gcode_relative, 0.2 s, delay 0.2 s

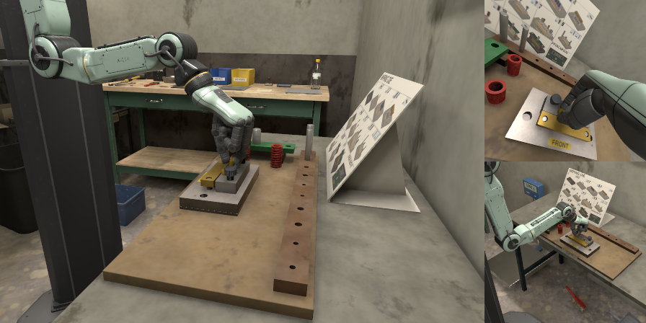R 422 375 89, -3 1 -100, 74 67 -1, 1, tips 19 40 149, 21 69 151, 8 53 79, -13 50 70. Base. Camera 1065 107 321, -86 39 -33, 41 91 2

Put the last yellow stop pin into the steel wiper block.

G91 G1 X0.0 Y0.0 Z0.0 A0.0 B0.0 C0.0 S4.0
M100 (thumb) -0.2 -1.4 0.2
M100 (index) -0.2 1.0 0.4
